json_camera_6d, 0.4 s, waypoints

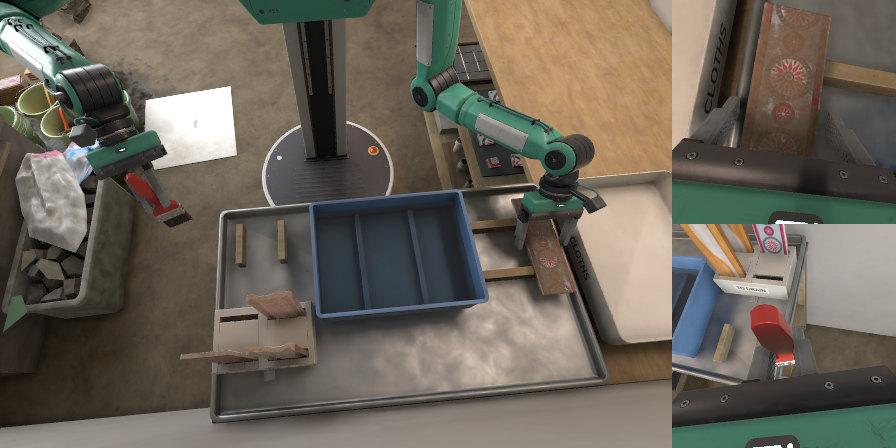R -333 -38 649, 33 87 37, -91 39 -13, 19. L 472 39 801, 7 85 53, -100 9 -1, 94. Base. Camera 1570, -3 -40 -92
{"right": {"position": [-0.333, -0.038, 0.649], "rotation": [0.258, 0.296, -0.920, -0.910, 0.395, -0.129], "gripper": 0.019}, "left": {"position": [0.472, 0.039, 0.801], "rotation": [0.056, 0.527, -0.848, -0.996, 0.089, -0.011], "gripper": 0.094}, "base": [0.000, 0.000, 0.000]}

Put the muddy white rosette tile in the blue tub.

{"right": {"position": [-0.333, -0.038, 0.649], "rotation": [0.258, 0.295, -0.920, -0.910, 0.395, -0.128], "gripper": 0.000}, "left": {"position": [0.472, 0.039, 0.802], "rotation": [0.056, 0.527, -0.848, -0.996, 0.089, -0.011], "gripper": 0.046}, "base": [0.000, 0.000, 0.000]}
